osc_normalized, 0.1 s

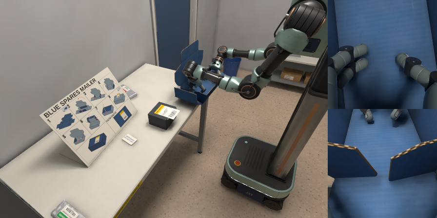R 485 -6 21, 6 86 -50, 100 -6 0, 126, tips 0 -89 137, 12 89 137, -12 84 140. L 497 133 23, -1 -50 -87, -97 20 -10, 40, tips 0 29 145, 12 -28 146, -12 -28 147. Base. Camera 85 1110 750, 44 -62 -64, -84 -54 -6

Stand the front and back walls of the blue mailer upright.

[0.000, 0.000, 0.000, 0.000, 0.000, 0.000, -1.00, 0.000, 0.000, 0.000, 0.000, -0.008, 0.008, 0.000, 0.000, 0.000, 0.000, 0.000, 0.000, 0.000, 0.000, 0.000, 0.35, 0.000, 0.000, 0.000, 0.000, 0.000, 0.000, 0.000, 0.000, 0.000, 0.000, 0.000, 0.000]
